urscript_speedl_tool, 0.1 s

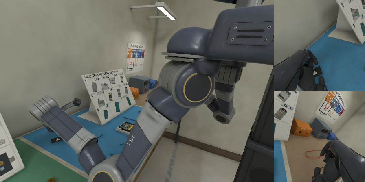R 215 314 1030, -15 94 30, -29 -34 90, 22, tips 17 21 106, 17 72 108, 6 44 75, -10 40 66, -21 39 60. L -292 396 581, 21 95 22, 59 6 -81, 24, tips 17 -19 106, 16 -74 107, 6 -43 74, -9 -40 66, -21 -39 60. Base. Camera 434, 2 28 96, 100 -8 0

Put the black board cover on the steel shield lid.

speedl(in_tool([0.000, 0.000, 0.000, 0.00, 0.00, 0.00]), a=5) # right
rq_move(197) # right
set_thumb([0.000, 0.000, 0.000]) # right
set_index([0.000, 0.000, 0.000]) # right
set_middle([0.000, 0.000, 0.000]) # right
set_ring([0.000, 0.000, 0.000]) # right
set_little([0.000, 0.000, 0.000]) # right
speedl(in_tool([-0.083, -0.047, 0.019, -0.14, 0.24, -0.13]), a=5) # left
rq_move(190) # left
set_thumb([0.000, 0.000, 0.000]) # left
set_index([0.000, 0.000, 0.000]) # left
set_middle([0.000, 0.000, 0.000]) # left
set_ring([0.000, 0.000, 0.000]) # left
set_little([0.000, 0.000, 0.000]) # left
set_base([0.000, 0.000, 0.00])
